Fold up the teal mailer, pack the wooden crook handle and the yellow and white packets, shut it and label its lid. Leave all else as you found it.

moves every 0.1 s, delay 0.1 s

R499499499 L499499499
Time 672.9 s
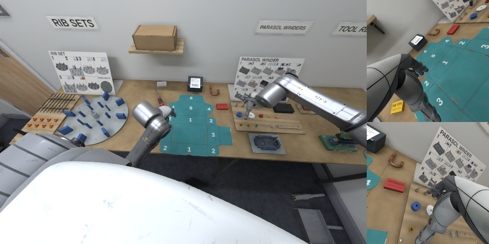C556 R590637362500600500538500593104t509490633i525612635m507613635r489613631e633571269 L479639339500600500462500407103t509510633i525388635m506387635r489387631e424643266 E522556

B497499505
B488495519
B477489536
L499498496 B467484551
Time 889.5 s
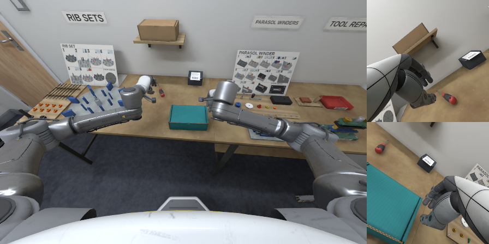C552 R536621370500600507506493600024t515531634i525571635m507571635r489572632e611595304 L454612402508581559489559420026t515471635i525429635m507428635r488427632e375587298 E500552

B521512445
B524513438
B524513437
B521512444
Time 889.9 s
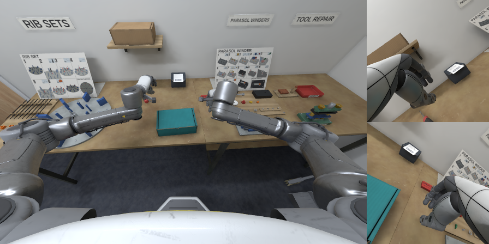C552 R536621370500600507506493600026t515530634i525572635m506572635r489572632e611595303 L455613401508581558489559420026t515471635i525429635m507428635r488427632e375587294 E500552

B516509455
B510506471
hold
R500498498
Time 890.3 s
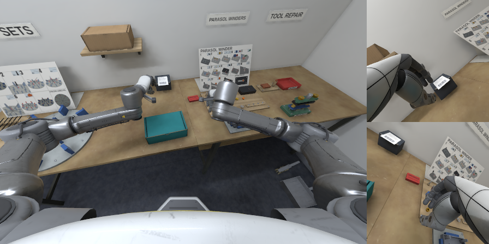C552 R536621369500600507506493600026t515530634i525572635m506572635r489572632e612595302 L454613401508581558489559420026t515471635i525429635m507428635r488427632e376586297 E500552

hold
hold
hold
Le503505500
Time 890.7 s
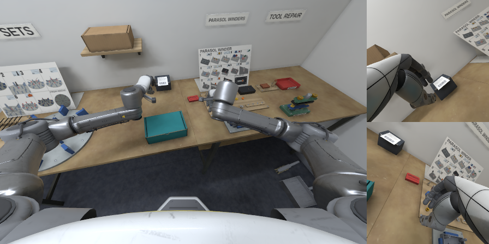C552 R536621370500600507506493600026t515530634i525572635m506572635r489572632e612595302 L454612401508581558489559420026t515471635i525429635m507428635r488427632e376587299 E500552

Le508522494
Le515539488
L500499498e521546485
Le527546485
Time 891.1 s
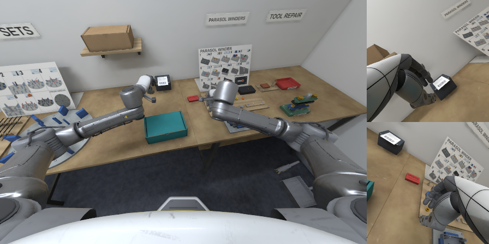C552 R536621370500600507506493600026t515530634i525572635m506572635r489572632e612595302 L454612401508581558489559420026t515471635i525429635m507428635r488427632e379595296 E500552

Le532545485
Le537544486
Le541541487
Le545537488
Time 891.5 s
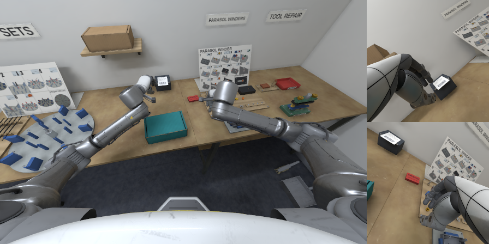C552 R536621370500600507506493600026t515530634i525572635m506572635r489572632e612595302 L454612401509581558489559420026t515471635i525429635m507428635r488427632e391614289 E500552

Le549533489
Le553529490
Le556524492
Le555518494
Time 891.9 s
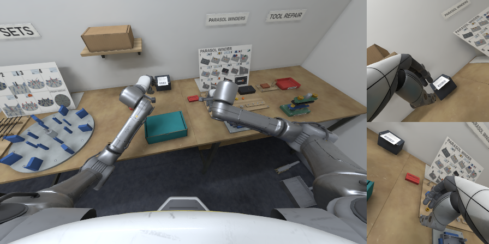C552 R536621370500600507506493600026t515530634i525572635m506572635r489572632e612595302 L454612401509581558489559420026t515471635i525429635m507428635r488427632e411629284 E500552

Le536509497
hold
hold
L503504511500496500500e501495509
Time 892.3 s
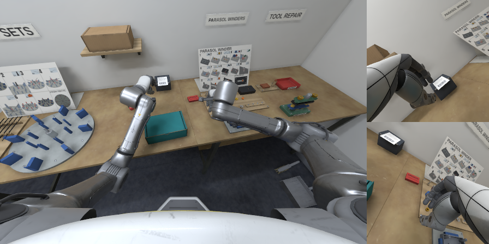C552 R536621370500600507506493600026t515530634i525572635m506572635r489572632e611595302 L454613401508581558489559420026t515471635i525429635m507428635r488427632e426634281 E500552

L508509524500493500500e501490518
L512513535500490500500e504485526
L514517543500488500500e508479533
L516519548500487501500e511472539
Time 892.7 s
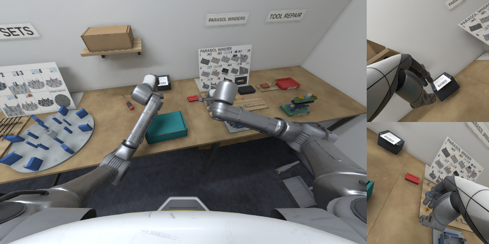C552 R536621370500600507506493600026t515530634i525572635m506572635r489572632e611595302 L458618413502581558499558419026t515471635i525429635m507428635r488427632e427630288 E500552

L516520549501486501500e512466543
L512524541501489500500e510468537
L506528531501493500500e513477526
L501527519501496500500e514487514
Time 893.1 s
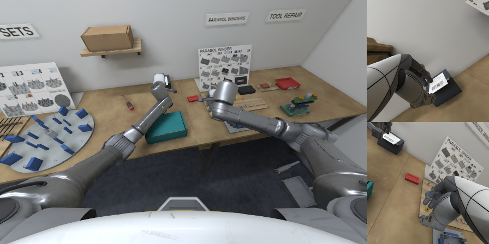C552 R536621370500600507506493600026t515530634i525572635m506572635r489572632e611595302 L463628432490581557513558420026t515471635i525429635m507428635r488427632e432618304 E500552

L499522509
L498512502
hold
hold
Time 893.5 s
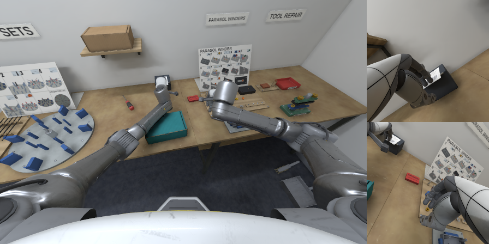C552 R536621370500600507506493600026t515530634i525572635m506572635r489572632e611595302 L464636437489581558515559420026t515471635i525429635m507428635r488427632e436614307 E500552

hold
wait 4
L497499511
L494499522
L494499524
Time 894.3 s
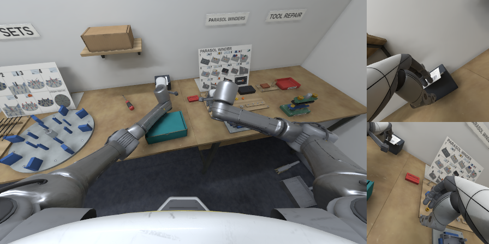C552 R536621370500600507506493600026t515530634i525572635m506572635r489572632e611595302 L463637439489581558515559420026t515471635i525429635m507428635r488427632e436613309 E500552

L495499521t501497500i500502500m500502500r500502500
L497497514t500497499m500501500r500504500
L498496507t501492498i500504499m499502499r500503500
Lt500499500i500501500m499500500
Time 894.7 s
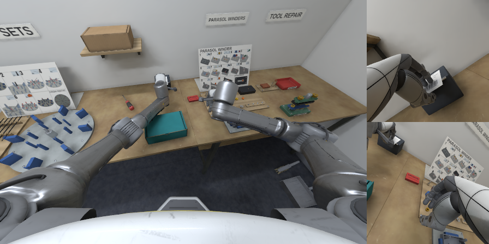C552 R536621370500600507506493600026t515530634i525572635m506572635r489572632e611595302 L461637448489581558515559420023t515469634i525430636m507429635r488429632e441604316 E500552

Lt500496500i500502500m500501500
L499498498t500493498i499504499m500502500
Lt500500501i500502500m500502500r500504500
Lt500499501i500504500m500504500r500505500
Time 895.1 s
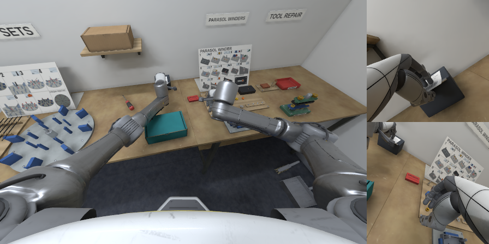C552 R536621370500600507506493600026t515530634i525572635m506572635r489572632e611595302 L461636449489581558515559420015t516463633i524433635m506431635r488431632e442603317 E500552

Lm500504501r500506500
Lt501496500i500504500m500504500r500506500
Lt501496500i500504500m500505500r500506500
Lt501496500i500499500m500505500r500506500
